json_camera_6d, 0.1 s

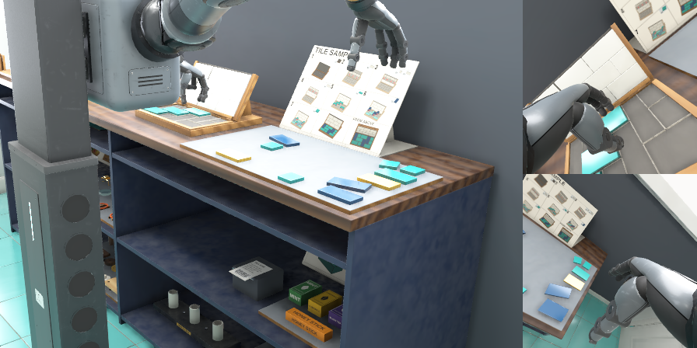R 229 -233 1291, -2 95 32, 77 -19 61, 96, tips 17 -13 122, 29 106 123, 6 107 125, -18 107 121. L -229 -252 2066, -4 94 33, -76 19 -62, 52, tips 17 -12 124, 27 -81 125, 6 -81 125, -13 -40 67. Base. Camera 528, 3 -94 -33
{"right": {"position": [0.229, -0.233, 1.291], "rotation": [-0.637, -0.258, 0.726, 0.771, -0.189, 0.609], "gripper": 0.096, "thumb": [0.017, -0.013, 0.122], "index": [0.029, 0.106, 0.123], "middle": [0.006, 0.107, 0.125], "ring": [-0.018, 0.107, 0.121]}, "left": {"position": [-0.229, -0.252, 2.066], "rotation": [0.650, 0.270, -0.710, -0.759, 0.186, -0.624], "gripper": 0.052, "thumb": [0.017, -0.012, 0.124], "index": [0.027, -0.081, 0.125], "middle": [0.006, -0.081, 0.125], "ring": [-0.013, -0.040, 0.067]}, "base": [0.000, 0.000, 0.000]}

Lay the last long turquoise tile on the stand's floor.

{"right": {"position": [0.229, -0.233, 1.291], "rotation": [-0.637, -0.258, 0.726, 0.770, -0.189, 0.609], "gripper": 0.096, "thumb": [0.017, -0.013, 0.122], "index": [0.029, 0.106, 0.124], "middle": [0.006, 0.107, 0.125], "ring": [-0.018, 0.107, 0.121]}, "left": {"position": [-0.187, -0.242, 2.034], "rotation": [0.637, 0.266, -0.724, -0.770, 0.178, -0.612], "gripper": 0.052, "thumb": [0.017, -0.013, 0.124], "index": [0.026, -0.081, 0.125], "middle": [0.006, -0.081, 0.125], "ring": [-0.013, -0.040, 0.067]}, "base": [0.000, 0.000, 0.000]}
